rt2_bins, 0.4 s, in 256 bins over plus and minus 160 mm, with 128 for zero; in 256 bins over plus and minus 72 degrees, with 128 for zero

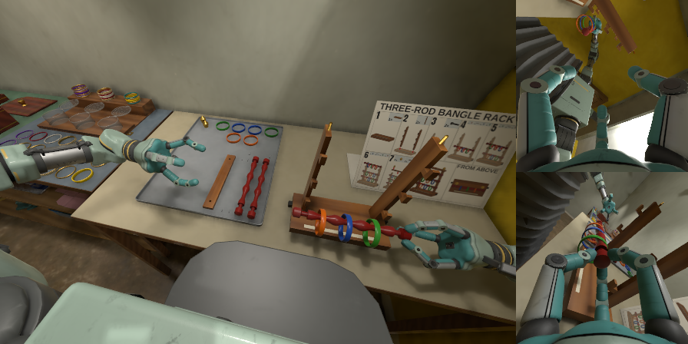R 345 -283 138, 4 100 4, 96 -5 26, 19, tips 0 -18 145, 15 9 146, -15 9 146. L 381 245 222, -9 -100 1, 98 -9 19, 85, tips 0 50 146, 44 -25 147, -44 -25 147. Base. Head 12 48. Camera 101 16 552, 65 14 -75, 21 -98 0

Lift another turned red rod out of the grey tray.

0 148 121 122 128 128 129 247 128 122 132 134 131 134 122 131 135 128 128 128 128 128 128 102 128 128 128 128 128 128 128 128 128 128 128 128 128 128
